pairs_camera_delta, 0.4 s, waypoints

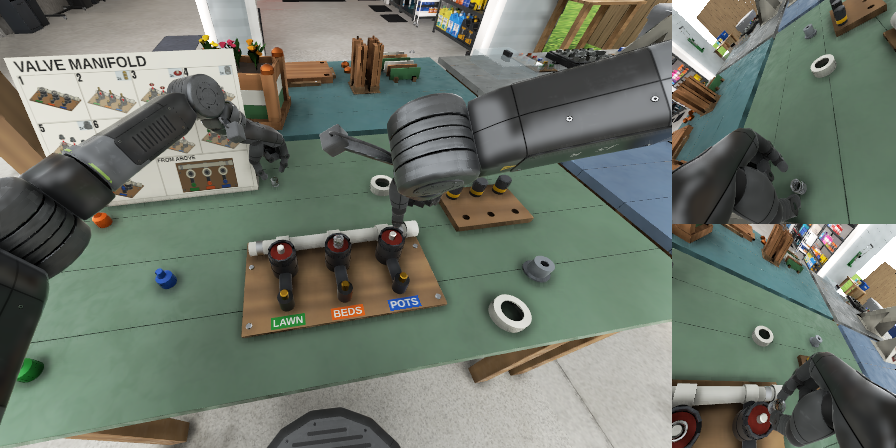R 108 -15 448, -1 65 76, 38 -70 61, 4, tips 15 33 124, 16 60 125, 6 45 63, -10 43 56, -22 41 51. L -153 -128 638, -1 66 75, -78 46 -42, 17, tips 15 -24 124, 15 -70 125, 6 -43 74, -10 -41 66, -22 -39 59. Base. Head -6 41. Camera 440, 1 -66 -75

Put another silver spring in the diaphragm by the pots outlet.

R: position x=-5 y=+13 z=+1 rotation rx=-0.5 ry=+0.1 rz=+0.1 grip=-4 thumb thumb_x=+1 thumb_y=+10 thumb_z=-3 index index_x=+1 index_y=-10 index_z=-3 middle middle_x=+0 middle_y=+0 middle_z=+0 ring ring_x=+0 ring_y=+0 ring_z=+0 little little_x=+0 little_y=+0 little_z=+0 | L: position x=+0 y=+0 z=+0 rotation rx=+0.1 ry=-0.2 rz=+0.0 grip=+1 thumb thumb_x=+0 thumb_y=+0 thumb_z=+0 index index_x=+0 index_y=+0 index_z=+0 middle middle_x=+0 middle_y=+0 middle_z=+0 ring ring_x=+0 ring_y=+0 ring_z=+0 little little_x=+1 little_y=+0 little_z=-1 | base forward=+0 left=+0 turn_left=+0.0
